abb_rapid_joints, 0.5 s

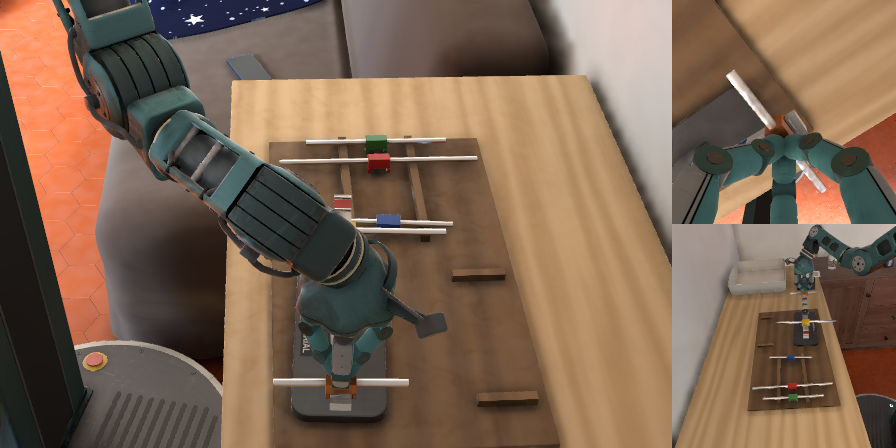R joints 43 38 65 38 -94 104, 498 -309 143, -1 -3 -100, -79 -61 2, 0, tips 0 -7 153, 6 4 153, -6 3 153. Torso joints 813. Camera 596 -924 916, -13 72 -68, 98 20 2
MoveAbsJ [43.5,38.3,64.6,38.0,-94.0,104.2], vmax, fine, tool0;
g_MoveTo 0.0;
Set_thumb [0.0,-7.4,152.6];
Set_index [6.2,3.6,153.0];
Set_middle [-5.9,3.4,153.1];
Set_torso [813.0];

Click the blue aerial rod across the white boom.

MoveAbsJ [43.5,38.6,65.3,38.0,-94.7,104.8], vmax, fine, tool0;
Set_thumb [0.0,1.9,147.7];
Set_index [-6.6,-4.3,145.1];
Set_middle [7.8,-4.4,144.9];
